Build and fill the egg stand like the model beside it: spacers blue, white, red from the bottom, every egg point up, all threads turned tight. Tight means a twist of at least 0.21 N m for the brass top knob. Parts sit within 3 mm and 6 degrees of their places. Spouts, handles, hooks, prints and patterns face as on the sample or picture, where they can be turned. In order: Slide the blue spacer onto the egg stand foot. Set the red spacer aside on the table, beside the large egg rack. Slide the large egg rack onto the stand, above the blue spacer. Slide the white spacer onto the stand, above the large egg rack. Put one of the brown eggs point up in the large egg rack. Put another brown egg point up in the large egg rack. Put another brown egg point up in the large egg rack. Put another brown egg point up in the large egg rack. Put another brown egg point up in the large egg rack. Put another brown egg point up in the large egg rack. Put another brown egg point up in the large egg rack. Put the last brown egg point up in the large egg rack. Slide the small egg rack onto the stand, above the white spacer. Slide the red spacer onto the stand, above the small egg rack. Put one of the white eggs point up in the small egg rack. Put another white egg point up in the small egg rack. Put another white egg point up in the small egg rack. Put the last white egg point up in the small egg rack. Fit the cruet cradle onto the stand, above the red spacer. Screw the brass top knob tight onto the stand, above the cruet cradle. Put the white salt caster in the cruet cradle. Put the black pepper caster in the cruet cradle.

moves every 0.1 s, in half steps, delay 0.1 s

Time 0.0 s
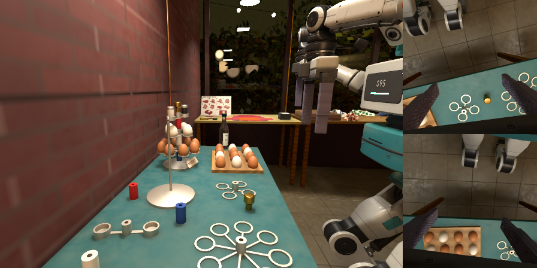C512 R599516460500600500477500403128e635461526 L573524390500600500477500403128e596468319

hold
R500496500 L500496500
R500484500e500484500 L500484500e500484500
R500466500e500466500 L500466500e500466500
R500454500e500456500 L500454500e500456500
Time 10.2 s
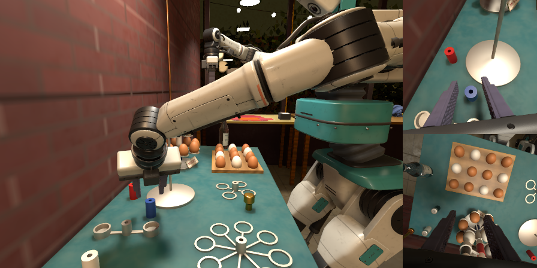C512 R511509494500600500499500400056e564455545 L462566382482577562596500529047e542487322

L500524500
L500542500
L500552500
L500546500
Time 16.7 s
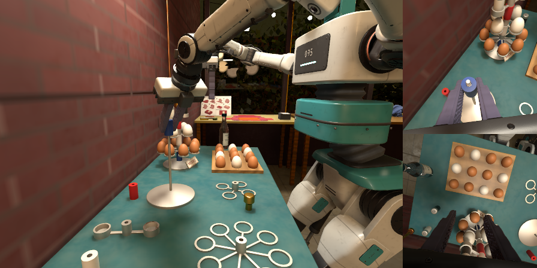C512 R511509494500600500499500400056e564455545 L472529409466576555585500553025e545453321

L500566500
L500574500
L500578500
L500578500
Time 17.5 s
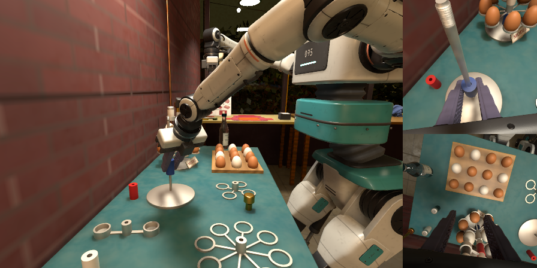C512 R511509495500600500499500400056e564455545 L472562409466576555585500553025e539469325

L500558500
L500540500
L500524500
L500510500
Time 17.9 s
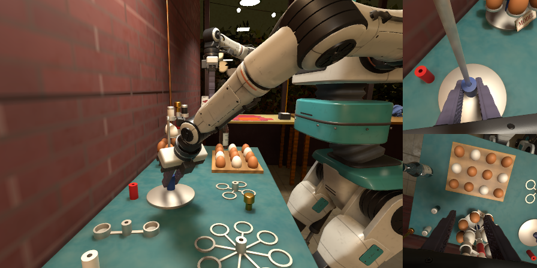C512 R511509494500600500499500400056e564455545 L472573409466576555585500553025e538478327

hold
hold
L500500500500500500522
hold
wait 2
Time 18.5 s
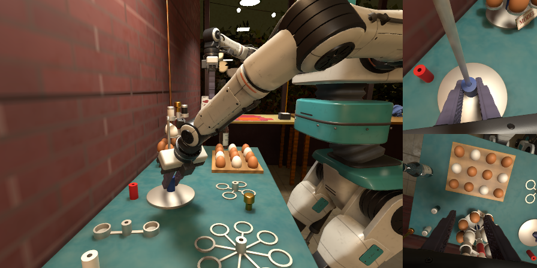C512 R511509495500600500499500400056e564455545 L472574409466576555585500553025e538479327

hold
hold
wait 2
L505494491
L510484483
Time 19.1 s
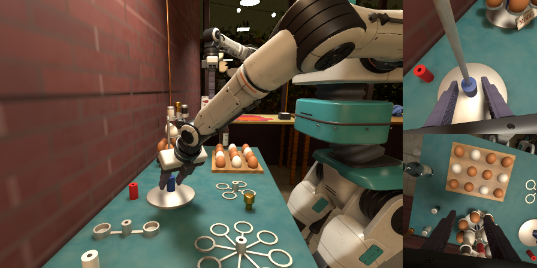C512 R511509494500600500499500400056e564455545 L472574409466576555585500553047e538479327

L515472472
L516460462
L500454448506502503500
L474454443515500508500
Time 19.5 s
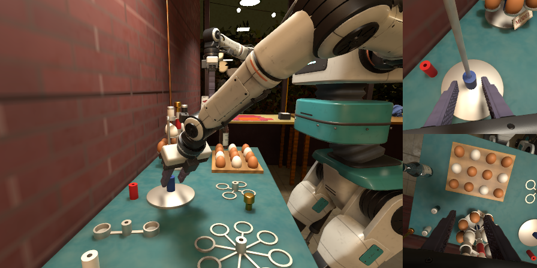C512 R511509495500600500499500400056e564455545 L475568403466576555585500553047e541474321

L439472460522496514500
L410488488524490515500
L401506515522482516500
L403514535520478516500
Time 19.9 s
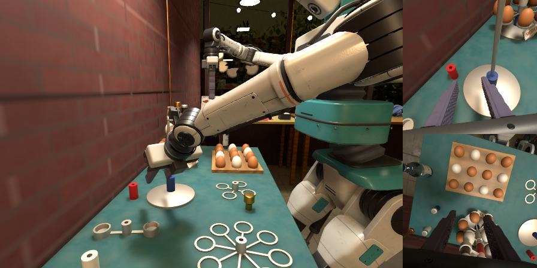C512 R511509494500600500499500400056e564455545 L463561395458564564583500556047e548487313

L419518547515476512500
L435518549511476511500
L456512541507480507500
L475508527502488504500
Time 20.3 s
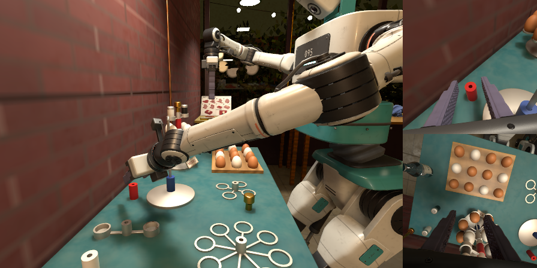C512 R511509494500600500499500400056e564455545 L445564403442552562573499569047e543500326

L487502513500494504500
hold
hold
hold
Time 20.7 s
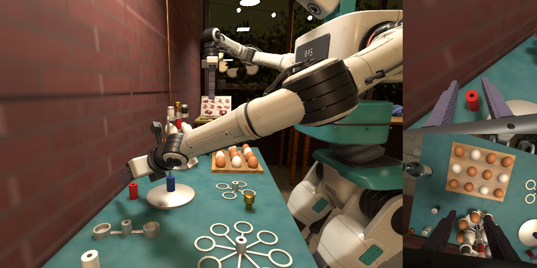C512 R511509494500600500499500400056e564455545 L441566407437550559569500573047e541500330

L500510502
L498524502
L498542502
L500552502
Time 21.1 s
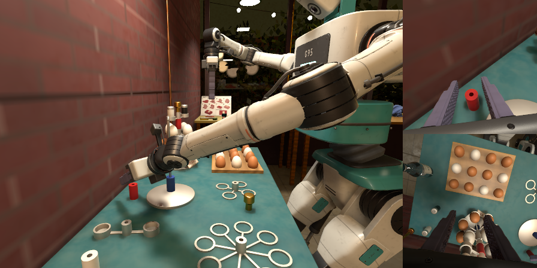C512 R511509494500600500499500400056e564455545 L441568407437550559569500573047e542502331

L500546500
L500530500
L500514500
hold
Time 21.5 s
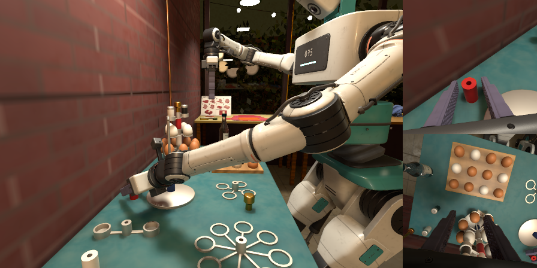C512 R511509494500600500499500400056e564455545 L441577407437550559569500573047e544512336

hold
L500500498500500500460
L500500498500500500460
L500500500500500500460
L500500500
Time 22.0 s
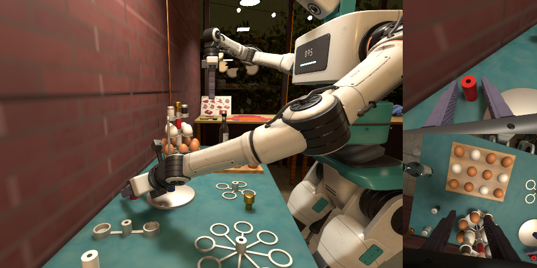C512 R511509495500600500499500400056e564455545 L441578407437550559569500573047e545513336

hold
L500500500500500500470
hold
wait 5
L500488500
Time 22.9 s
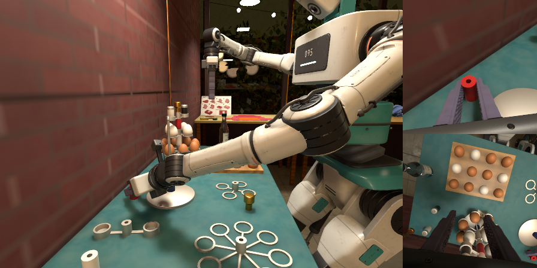C512 R511509495500600500499500400056e564455545 L441578407437550559569500573025e545513336

L504474498
L526466479500510498500
L550464460500522498500
L575466451502528500500
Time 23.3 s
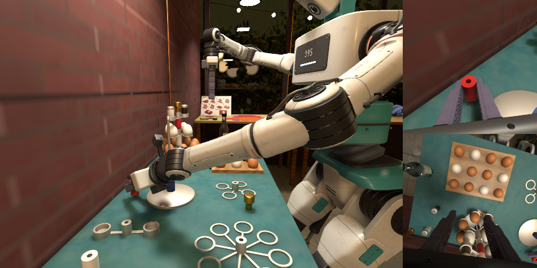C512 R511509495500600500499500400056e564455545 L443573405439550561570500571025e545508331

L593474453502530500500e555492419
L602482458500528500500
L607490466500528500500
L610502474502526500500
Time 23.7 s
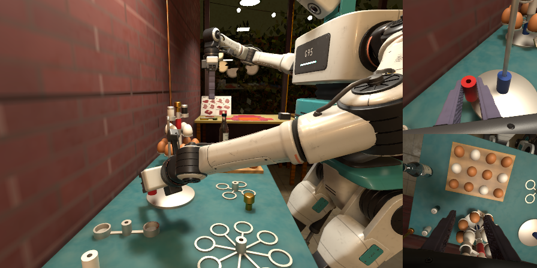C512 R511509494500600500499500400056e564455545 L462568395452551572583500555025e556506313

L613508481502524500500
L611514488502522500500
L610520492500522500500
L602524497500518500500
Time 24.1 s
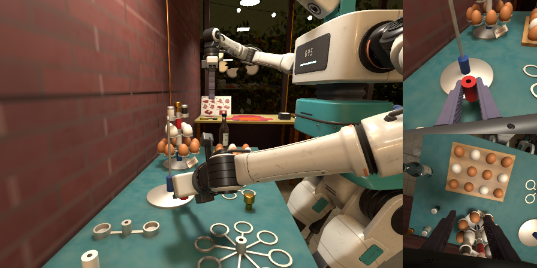C512 R511509494500600500499500400056e564455545 L486569390465550579592500540025e570506302

L587524502502514500500
L559524504502510500500
L530522503500506500500
L512520501
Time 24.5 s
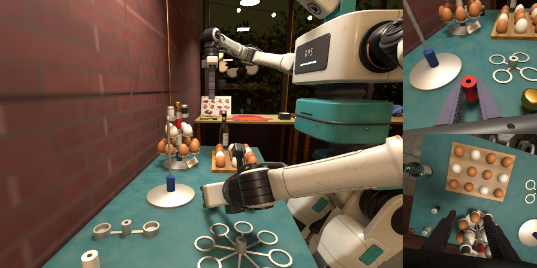C512 R511509494500600500499500400056e564455545 L505574390474550583595500530025e579506298

L502520500
L500512500
hold
hold
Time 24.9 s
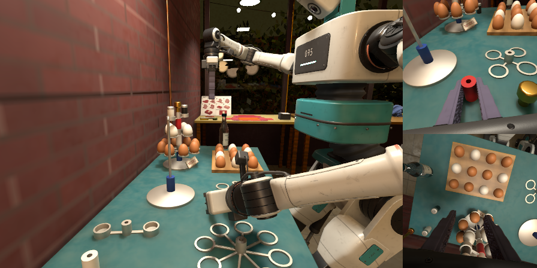C512 R511509494500600500499500400056e564455545 L507578390475550583596500529025e579508299

L500502500500500500520
hold
hold
hold
hold
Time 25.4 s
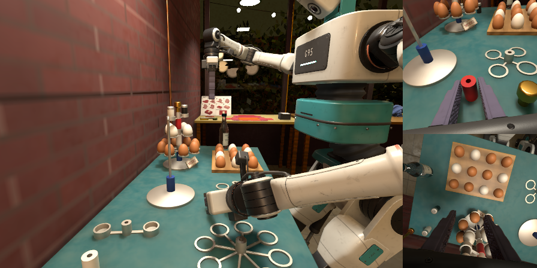C512 R511509494500600500499500400056e564455545 L507578390475550583596500529044e579508299

hold
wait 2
L503492490
L508486477
L512478460496502498500e512464479
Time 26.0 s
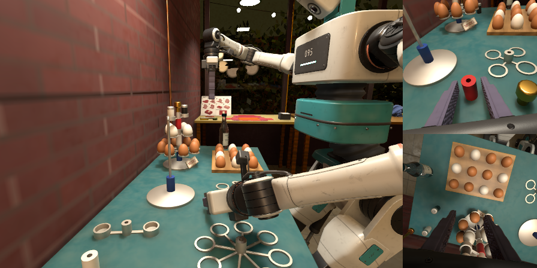C512 R511509495500600500499500400056e564455545 L507577389475550583596500529045e580508298

L516472444490504497500
L522470425481508494500
L527472413473512493500
L524478407469514491500
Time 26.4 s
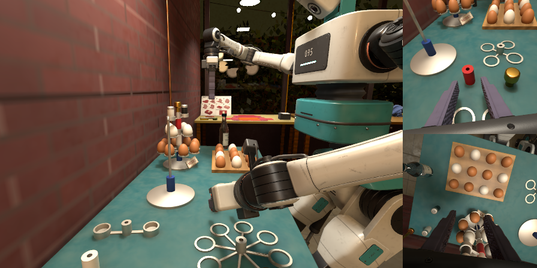C512 R511509494500600500499500400056e564455545 L511571375480559578597500525045e583498293

L524486407467514492500
L522492411469514493500
L521492419473512495500
L516492444479508496500
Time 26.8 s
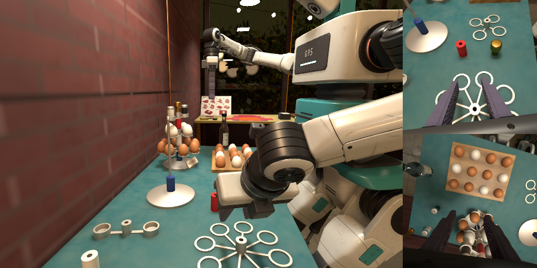C512 R511509495500600500499500400056e564455545 L516568355490577563599500515045e588488289

L509494471488504497500
L503498488494502499500
hold
hold
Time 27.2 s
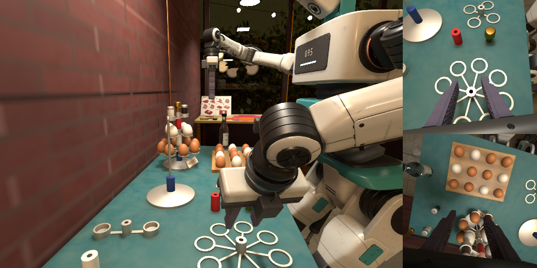C512 R511509495500600500499500400056e564455545 L518567348493582557599500512045e589485288

hold
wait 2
L500512502
L500526502
L500542500
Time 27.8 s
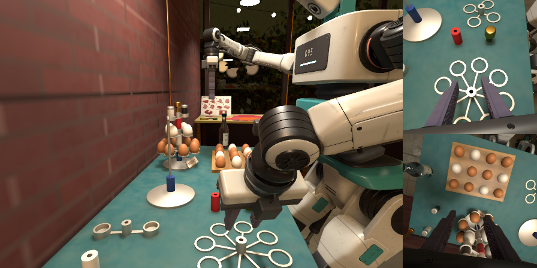C512 R511509495500600500499500400056e564455545 L518569349493582557599500512045e589485288

L500552498
L500544500
L500530500
L500514500
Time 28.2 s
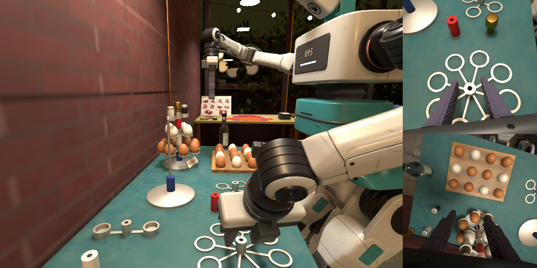C512 R511509494500600500499500400056e564455545 L518578349493582557599499512045e587489289

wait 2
L500500500
L500500500500500500460
L500500500500500500460
L500500500500500500460
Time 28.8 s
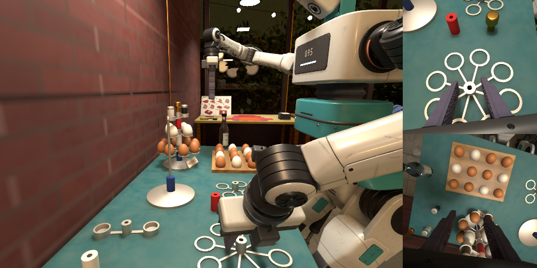C512 R511509495500600500499500400056e564455545 L518579349493582557599500512045e586490290

L500500500500500500463
hold
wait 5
L500488500
L498472502
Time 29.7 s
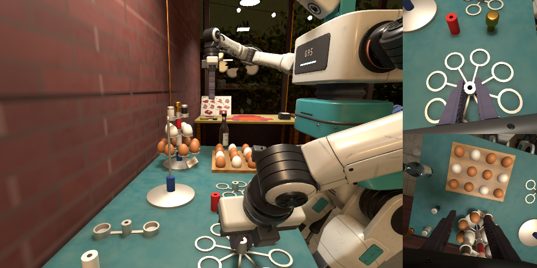C512 R511509494500600500499500400056e564455545 L518579349493582557599500512021e586490290

L485448508500496502500
L472428515500492500500
L462414522500490500500
L459408529500492500500
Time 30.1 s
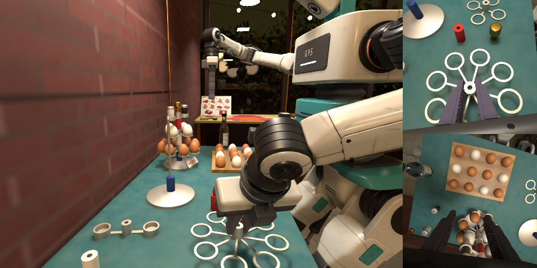C512 R511509494500600500499500400056e564455545 L515569350491582556599500515021e587487289

L457406531502492500500
L457408533502492500500
L458410537500492502500e465486510
L456410539500494502500
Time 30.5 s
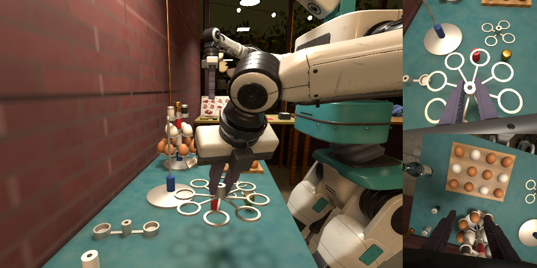C512 R511509494500600500499500400056e564455545 L506549357488582556598499522021e582485290

L454412541502494500500
L454416543502494500500
L453418547500494502500
L451420552500496502500
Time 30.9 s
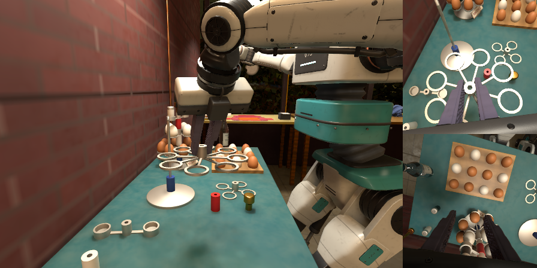C512 R511509494500600500499500400056e564455545 L496530366486582555596499526021e572483294

L452424556
L451430562500498500500
L452442572e434472554
L452456578502500502500
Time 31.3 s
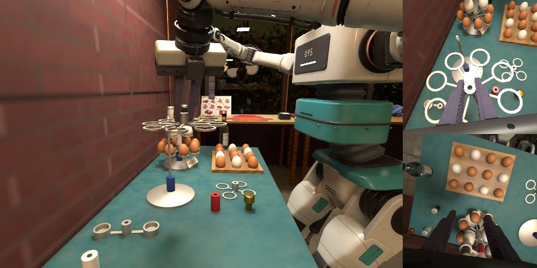C512 R511509494500600500499500400056e564455545 L485513378484582555596499528021e557479303

L458478579502504502500
L468500574500504502500
L482512552500502502500
L491512529
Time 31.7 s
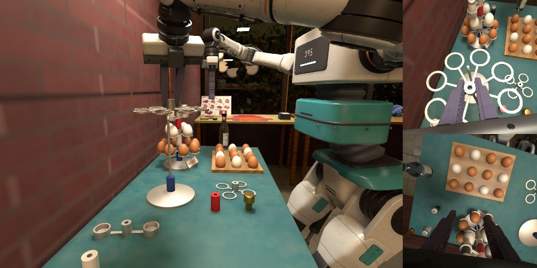C512 R511509495500600500499500400056e564455545 L476508396485582555596499527021e544475316

L497508512
hold
L502498500500502500500
hold
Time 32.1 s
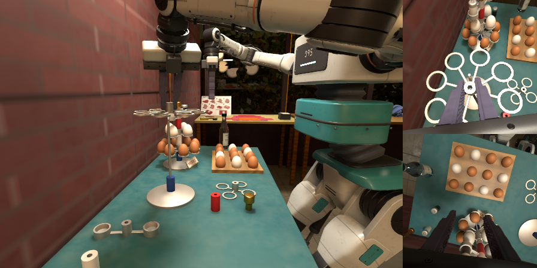C512 R511509494500600500499500400056e564455545 L475510400485582555596500526021e543476319

L500498498
L500498500
L497500508
L494502521
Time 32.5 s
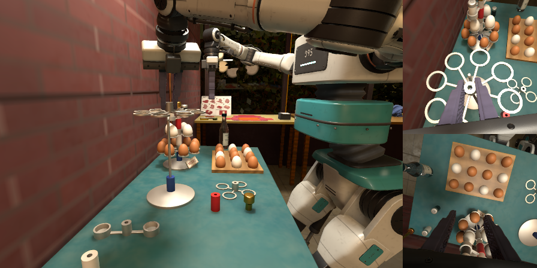C512 R511509494500600500499500400056e564455545 L475510400486582555597500526021e543476319

L490504535
L489504545
L492508535
L496512519
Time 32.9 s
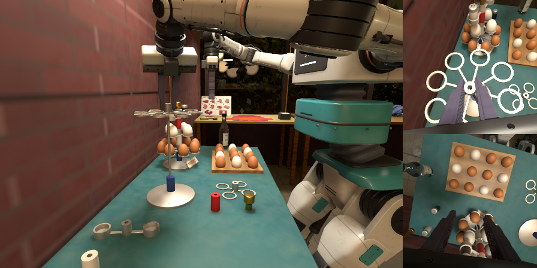C512 R511509495500600500499500400056e564455545 L473512408486582555597500525021e539476324

L498516504
L500516500
L500516500
L500516500
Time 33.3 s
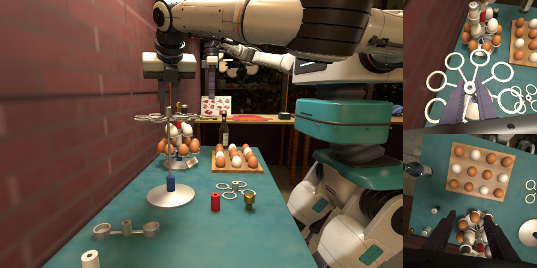C512 R511509494500600500499500400056e564455545 L472515409486582555597500526021e539478325

L500516500
L500514498
hold
hold
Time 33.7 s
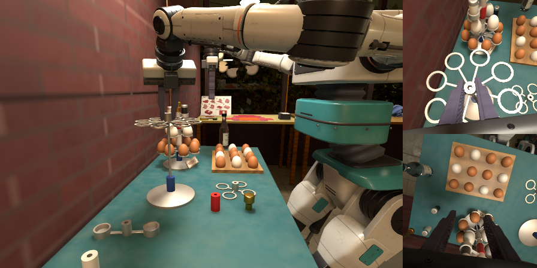C512 R511509494500600500499500400056e564455545 L472519409486582555597500525021e539480325

hold
L500498500
L500500500
L500510500
L500524500
L500536500
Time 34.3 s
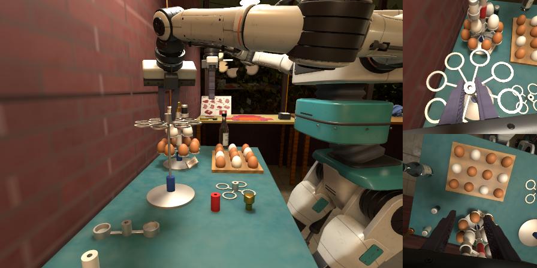C512 R511509495500600500499500400056e564455545 L472520409486582555597500526021e539480325

L502544500
L502550500
L502554500
L500566500
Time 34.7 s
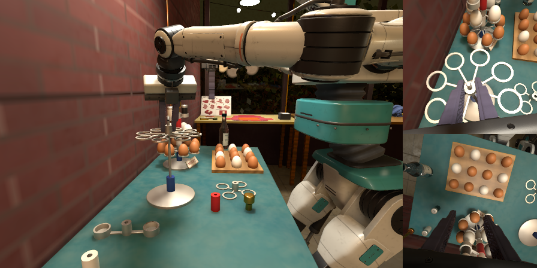C512 R511509494500600500499500400056e564455545 L472530409486582555597500525021e540485325

L500578498
L500582500
L500580500
L500576500
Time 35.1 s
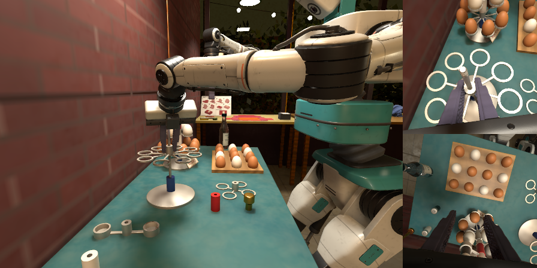C512 R511509494500600500499500400056e564455545 L472546409486582556597500525021e541492325

L502566500
L502546500
L500526500
L500512500
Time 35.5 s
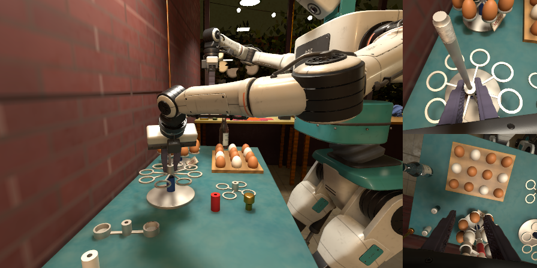C512 R511509494500600500499500400056e564455545 L473561409486582556597500525021e542499327

hold
hold
L500500498500500500526
hold
hold
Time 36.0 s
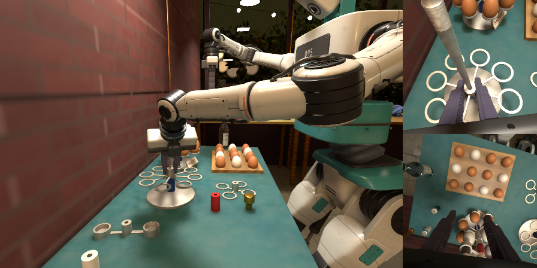C512 R511509495500600500499500400056e564455545 L472562409485582556597500526021e542500327

hold
hold
hold
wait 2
L503492492
